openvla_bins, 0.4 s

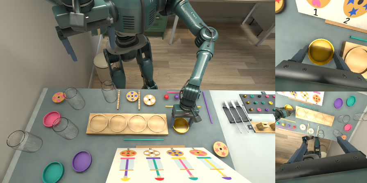R -126 -119 396, -2 54 84, -89 37 -26, 103. L 225 170 716, -2 79 61, -100 -1 -2, 83. Base. Camera 726, 2 -53 -84

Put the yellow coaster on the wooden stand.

128 128 128 128 128 128 239 116 109 100 128 130 131 167 128 128 128
